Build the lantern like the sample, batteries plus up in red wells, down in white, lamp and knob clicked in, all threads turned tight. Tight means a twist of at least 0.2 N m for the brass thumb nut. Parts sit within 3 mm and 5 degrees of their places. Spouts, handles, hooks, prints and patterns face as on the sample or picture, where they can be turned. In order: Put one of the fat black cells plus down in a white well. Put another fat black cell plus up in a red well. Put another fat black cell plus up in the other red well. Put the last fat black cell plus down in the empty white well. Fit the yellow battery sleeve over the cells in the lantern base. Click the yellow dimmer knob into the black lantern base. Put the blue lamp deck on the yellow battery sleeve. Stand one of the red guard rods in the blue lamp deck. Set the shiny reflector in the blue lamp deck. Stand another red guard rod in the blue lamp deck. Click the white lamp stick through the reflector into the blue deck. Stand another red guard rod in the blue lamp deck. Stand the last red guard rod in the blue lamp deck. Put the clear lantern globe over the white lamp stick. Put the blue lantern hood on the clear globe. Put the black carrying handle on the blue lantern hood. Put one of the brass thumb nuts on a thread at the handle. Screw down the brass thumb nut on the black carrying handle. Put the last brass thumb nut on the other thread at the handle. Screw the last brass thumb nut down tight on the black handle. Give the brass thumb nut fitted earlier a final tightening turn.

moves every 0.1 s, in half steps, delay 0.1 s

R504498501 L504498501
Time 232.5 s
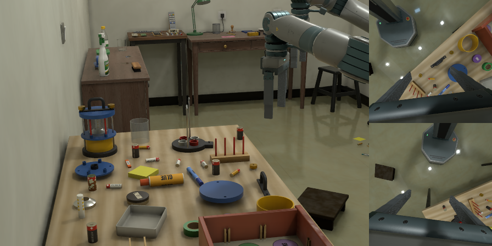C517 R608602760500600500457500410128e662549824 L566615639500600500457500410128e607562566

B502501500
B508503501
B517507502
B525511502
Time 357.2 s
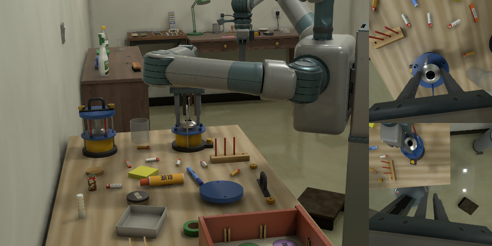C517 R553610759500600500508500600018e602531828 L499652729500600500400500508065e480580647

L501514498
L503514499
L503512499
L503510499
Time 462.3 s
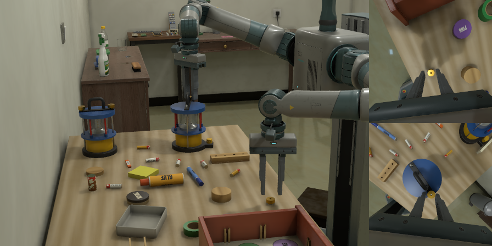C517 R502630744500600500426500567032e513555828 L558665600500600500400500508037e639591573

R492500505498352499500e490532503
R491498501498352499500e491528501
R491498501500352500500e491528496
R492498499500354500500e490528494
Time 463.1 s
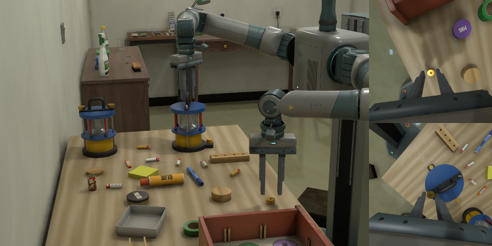C517 R499630744500600500433500426032e510564828 L558665600500600500400500508037e639591573

R506498507499582502500
R510498506499624502500e507480505
R510498506500640500500e507474503
R513498505500646500500e508472501
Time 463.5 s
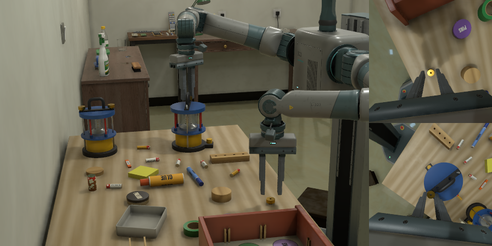C517 R499630745500600500416500446025e510563829 L558665600500600500400500508037e639591573

R512498502500648500500e507474498
R513498501500648500500e508472497
R511498498500648500500e507472492
R512498496500646500500e508470490
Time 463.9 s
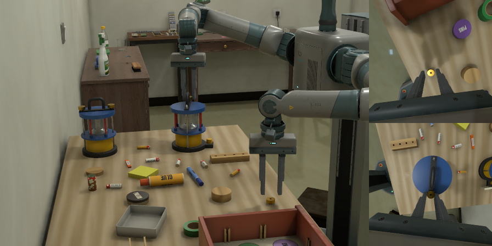C517 R501630745500600500403500525025e512558829 L558665600500600500400500508037e639591573

R510498495500638500500e507472488
R508498497500602500500
R505498498500552500510
R501498503500480500507
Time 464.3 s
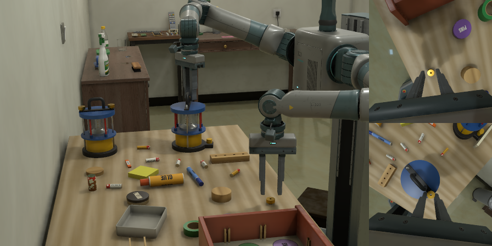C517 R502630744500600500446500584025e513553828 L558665600500600500400500508037e639591573

R497498507500418500500
R494498510500376500500e492528510
R492500510498360499500e491532507
R491498507498354499500e492528505
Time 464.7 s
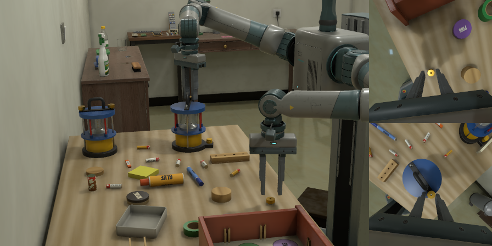C517 R502630744500600500426500567032e512556828 L558665600500600500400500508037e639591573

R492500503500352500500e490530503
R491498501499352502500
R491500501499352502500
R492498499500354500500e490528494
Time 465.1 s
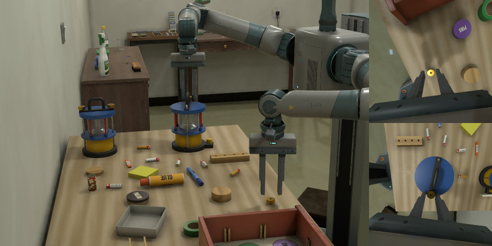C517 R500630745500600500400500492032e511560829 L558665600500600500400500508037e639591573

R493500497500362500500e490524492
R494498498500398500500
R498498499500440500500
hold
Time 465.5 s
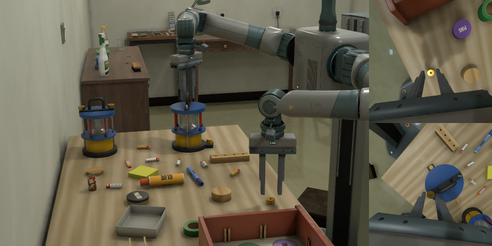C517 R499630744500600500433500426032e510564829 L558665600500600500400500508037e639591573

hold
hold
hold
R505500504500546500489
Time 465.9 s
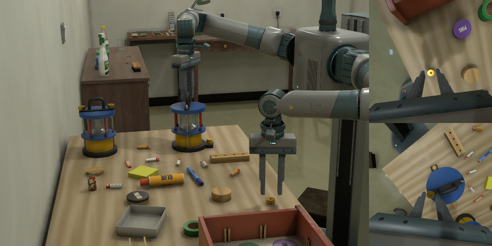C517 R499630744500600500442500419032e510564828 L558665600500600500400500508037e639591573

R506500507500592500500
R510498508500630500500e506480500
R510498506500642500500e509474505
R511498504500646500500e508472501
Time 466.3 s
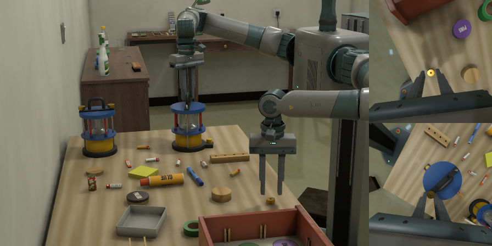C517 R499630745500600500411500455024e510563829 L558665600500600500400500508037e639591573

R512498502500648500500e509472499
R513498501500648500500e508472497
R513498499500648500500e507472492
R512498496500646500500e508470490
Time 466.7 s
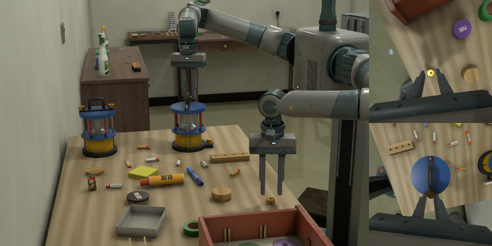C517 R501630745500600500406500534024e512558829 L558665600500600500400500508037e639591573

R510498495500638500500
R508498497500602500500
R504498500500552500508
R503498503500480500500
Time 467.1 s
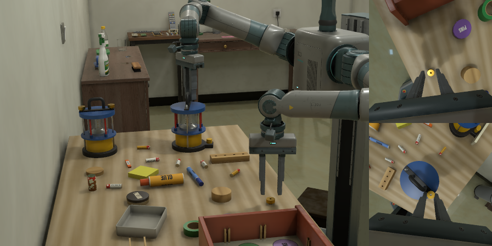C517 R502630744500600500450500587026e513554828 L558665600500600500400500508037e639591573

R497498507500418500500
R495500509500378500500e491528507
R492500510500360500500e491530507
R491498507500354500500e490528503
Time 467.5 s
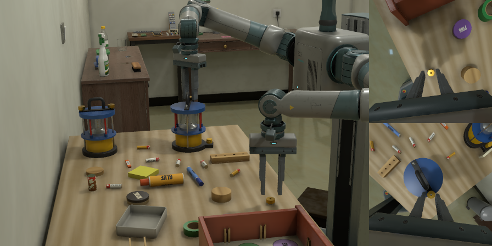C517 R502630744500600500420500559032e512556828 L558665600500600500400500508037e639591573

R492498505500352500500e490530503
R491498501500352500500e490530498
R491500501500352500500e490530498
R493500497500354500500e490528494
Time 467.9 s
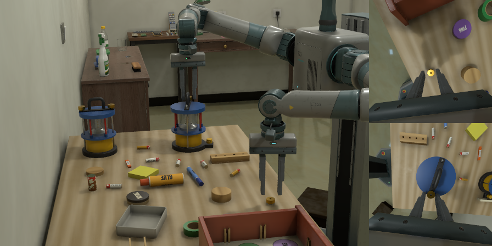C517 R500630745500600500402500482032e511560829 L558665600500600500400500508037e639591573

R493500497500362500500e490526494
R496498499500398500500
R498498499500448500489
R503498503500520500500
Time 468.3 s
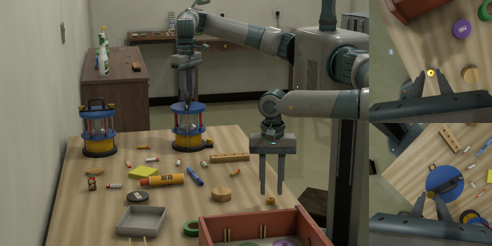C517 R499630744500600500436500423032e510564828 L558665600500600500400500508037e639591573

R506500507500582500500
R508500507500624500500e507480505
R510500506500642500500e509474504
R513500505500646500500e509472504
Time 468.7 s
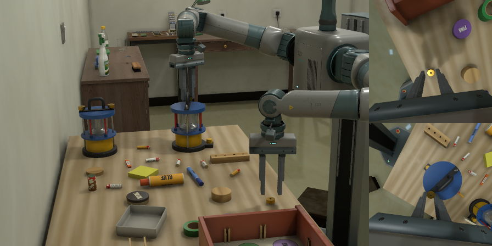C517 R499630745500600500411500455025e510563829 L558665600500600500400500508037e639591573

R512500502500646500500e508474501
R513500501500648500500e508472497
R513500499500648500500e507472492
R512500496500648500500e506472490
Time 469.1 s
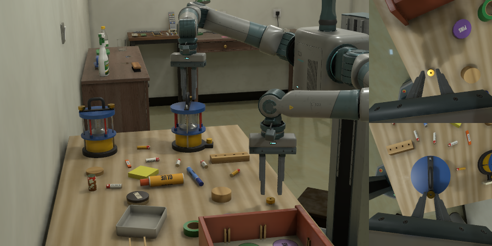C517 R501630745500600500406500534025e512558829 L558665600500600500400500508037e639591573

R510500495500638500500e506474490
R508500497500600500500
R504500500500550500510
R503500503500478500507
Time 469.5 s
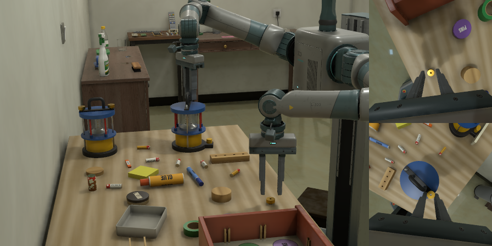C517 R502630744500600500450500587025e513554828 L558665600500600500400500508037e639591573

R500498506500418500500
R495498509500378500500e492528505
R492498510500360500500e492530505
R491498507500354500500e490530503
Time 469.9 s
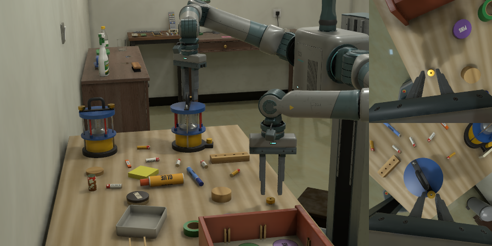C517 R502630744500600500419500559032e512556828 L558665600500600500400500508037e639591573

R492498505500352500500e490530503
R491498501500352500500e489530496
R491500501500352500500e489532496
R492500499500354500500e490528494
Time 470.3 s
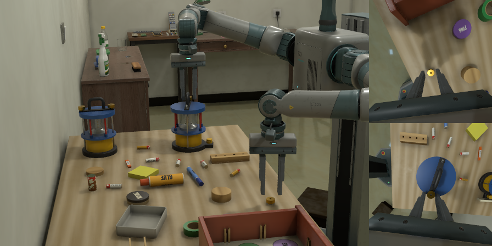C517 R500630745500600500402500481032e511560829 L558665600500600500400500508037e639591573

R493500497500362500500e490526492
R494498498500400500500e492520493
R498498499500448500489
R503498503500522500500
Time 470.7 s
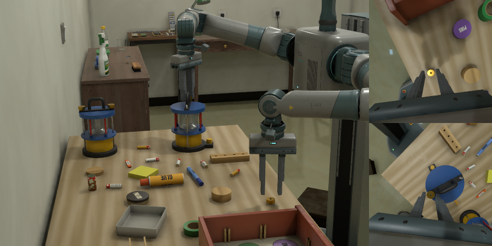C517 R499630744500600500436500423032e510564828 L558665600500600500400500508037e639591573

R506498507500582500500e504488501
R510498508500624500500e509474505
R510498506500640500500
R513498505500646500500
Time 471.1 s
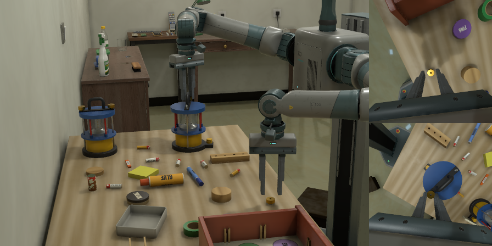C517 R499630745500600500411500455024e510563829 L558665600500600500400500508037e639591573

R512498502500648500500
R513498501500648500500e508472497
R511498498500648500500e507470492
R512498496500646500500e508468490
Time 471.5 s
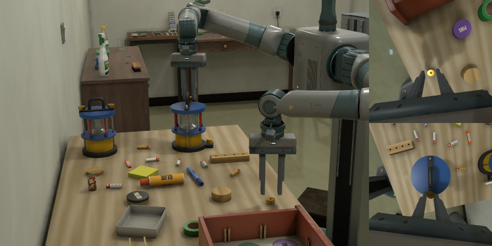C517 R501630745500600500406500534024e511559829 L558665600500600500400500508037e639591573

R510498495500638500500e508470490
R508498497500602500500
R505498498500552500508
R501498503500480500500
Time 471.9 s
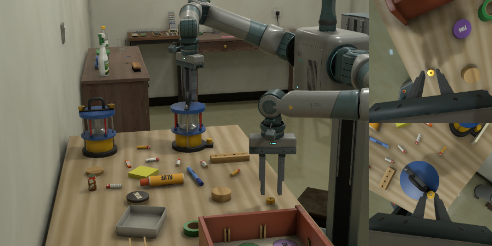C517 R502630744500600500450500587026e513554828 L558665600500600500400500508037e639591573

R497498507499418502500
R494500510499376502500
R492500510500358500500e491532507
R491498507500354500500e490530503
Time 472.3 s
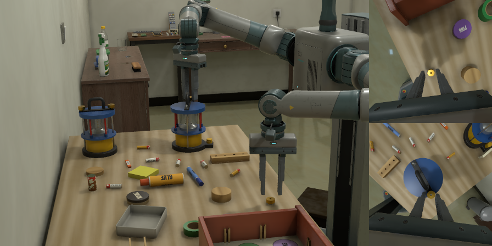C517 R502630744500600500419500559032e512556829 L558665600500600500400500508037e639591573

R492498505500354500500e492524499
R491498501500352500500
R491500501500352500500
R493500497500352500500
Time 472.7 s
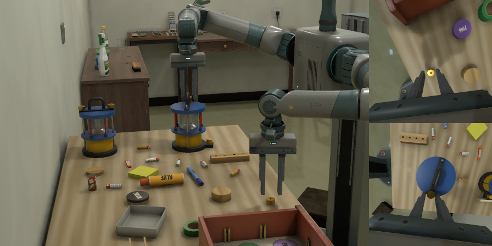C517 R500630745500600500402500482032e511560829 L558665600500600500400500508037e639591573

R493500497500362500500e490526492
R496498499500398500500
R498498499500442500500
hold
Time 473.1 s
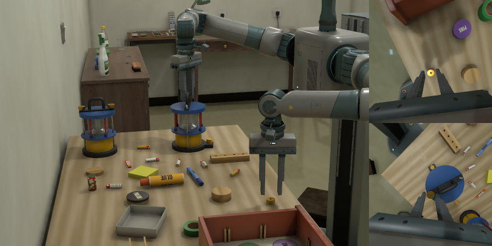C517 R499630744500600500437500423032e510564828 L558665600500600500400500508037e639591573

hold
hold
hold
R504498506500546500489
R508498507500592500500
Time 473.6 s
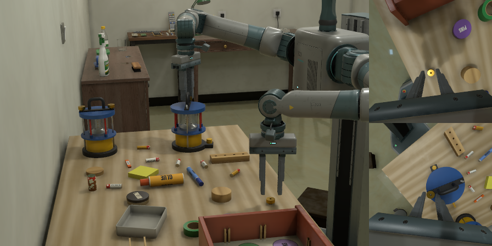C517 R499630744500600500441500419032e509565828 L558665600500600500400500508037e639591573

R510498508499628502500e507480505
R510498506500636500500e507476503
R509498505500616500500e507476503
R509498504500588500500
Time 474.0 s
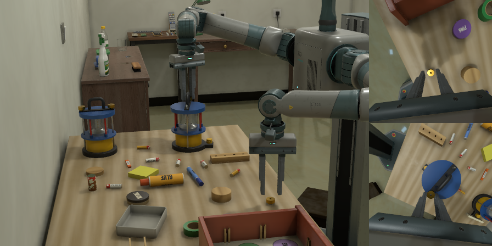C517 R500630745500600500407500463025e510562829 L558665600500600500400500508037e639591573

R507498503500564500500
R506498502500554500500
R506498502500550500500
R506498502500554500500
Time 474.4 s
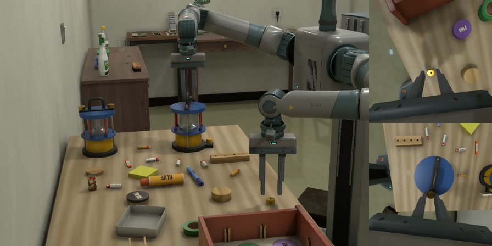C517 R500630745500600500400500507025e511560829 L558665600500600500400500508037e639591573

R508498501500580500500
R509498499500608500500e507476494
R510498497500630500500e508468490
R510498495500632500500
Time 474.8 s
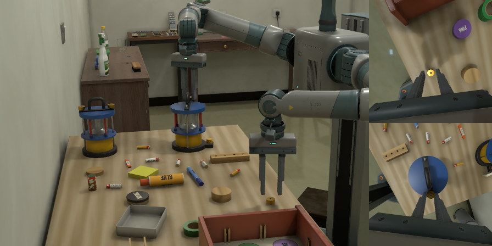C517 R501630745500600500411500546025e512558829 L558665600500600500400500508037e639591573

R508498497500600500500
R505498498500552500510
R503498503500480500507
R497498507500418500500
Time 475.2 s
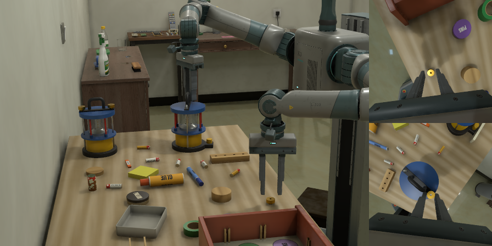C517 R502630744500600500452500588036e513554828 L558665600500600500400500508037e639591573

R494498510500376500500e492528505
R492500510500360500500e491530507
R491498507500354500500e492528505
R492500503500352500500e490532503
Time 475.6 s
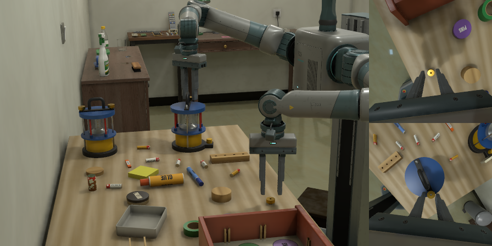C517 R501630744500600500414500551032e512557829 L558665600500600500400500508037e639591573

R491498501498352499500
R491500501500352500500
R492498499500354500500e490528494
R493498497500362500500e490524492
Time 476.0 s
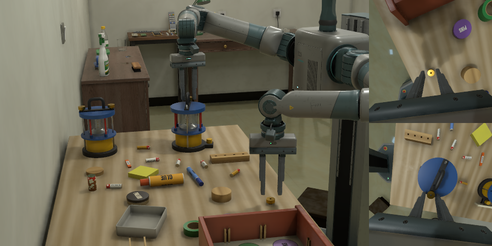C517 R500630745500600500404500472032e511562829 L558665600500600500400500508037e639591573

R494498498500398500500e494514493
R498500499500448500489
R503500503500522500500
R506498507500582500500
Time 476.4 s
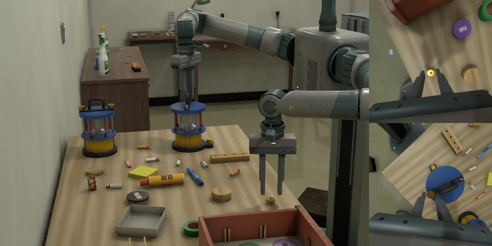C517 R499630744500600500438500421031e510565828 L558665600500600500400500508037e639591573

R510498506499624502500e507480505
R510498506499636502500e507476503
R511498504500616500500e507478505
R509498504498588499500e504484500
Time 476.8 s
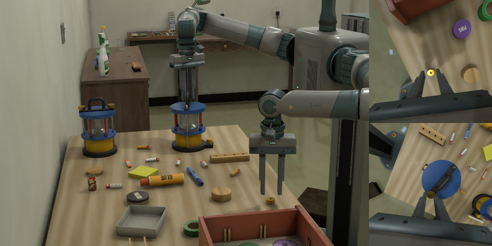C517 R500630745500600500407500464024e510562829 L558665600500600500400500508037e639591573

R507498503498564499500
R506498502500554500500
R506498502500550500500
R506498500500554500500
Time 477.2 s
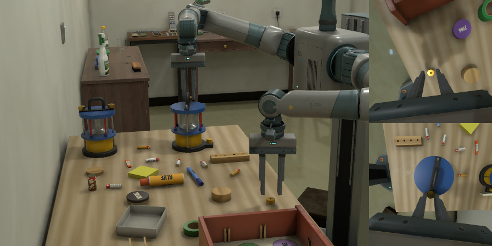C517 R500630745500600500400500507024e511560829 L558665600500600500400500508037e639591573

R509498499500578500500
R510498497500608500500e505478493
R510498495500630500500e508470490
R510498495500634500500e508470490
